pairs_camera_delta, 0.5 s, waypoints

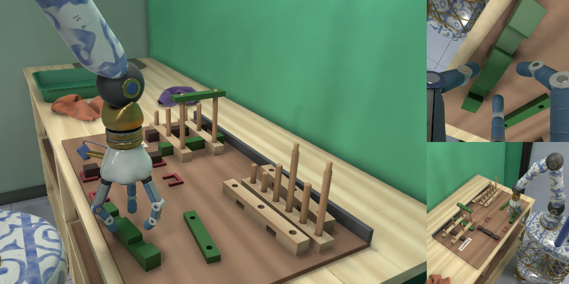R -151 139 710, -2 92 40, 79 -23 57, 55, tips 0 -35 147, 31 18 146, -31 18 146. Base. Camera 472, 2 -92 -40

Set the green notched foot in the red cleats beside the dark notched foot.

position x=-1 y=+24 z=+11 rotation rx=+0.1 ry=+0.0 rz=-0.1 grip=+1 thumb thumb_x=+0 thumb_y=+0 thumb_z=+0 index index_x=+0 index_y=+0 index_z=+0 middle middle_x=+0 middle_y=+0 middle_z=+0 | base forward=+0 left=+0 turn_left=+0.0
